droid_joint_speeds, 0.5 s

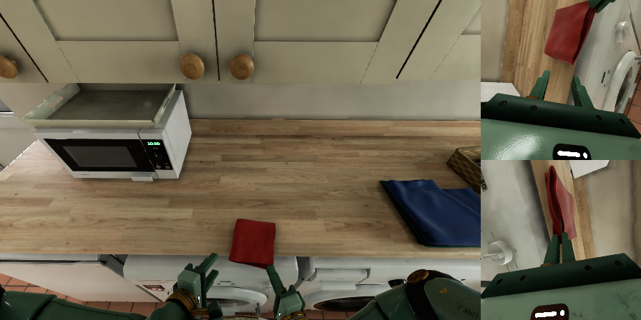R joints 33 24 -127 88 -26 -107 76, 278 -92 922, 93 30 -21, 22 0 98, 6. L joints 29 41 -104 118 -22 -75 40, 275 76 977, 75 -38 -53, -58 0 -82, 43. Torso joints 544. Base. Head 0 46. Camera 99 0 1583, 70 0 -72, 0 -100 0

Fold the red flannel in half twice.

[0.03, 0.03, 0.01, 0.06, 0.00, 0.00, -0.03, 0.94, 0.00, 0.00, 0.00, 0.00, 0.00, 0.00, 0.00, 0.61, 0.000, 0.000, 0.000, 0.000, 0.00, 0.00]
